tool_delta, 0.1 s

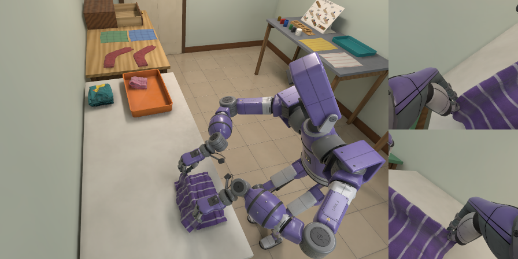R 3 932 631, -29 95 -9, -90 -30 -30, 0, tips 14 39 125, 21 51 126, 4 50 125, -12 48 122. L 65 934 427, -29 95 -11, 90 31 30, 0, tips 15 -39 125, 21 -51 126, 4 -50 124, -13 -47 122. Base. Camera 1034, 4 71 70, 100 -5 0

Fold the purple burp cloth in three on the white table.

R500509503500500500500t505535482i498478489m501490494r500501500 L501491503500500500500t504465482i497522490m500508496r500500500 B492500500
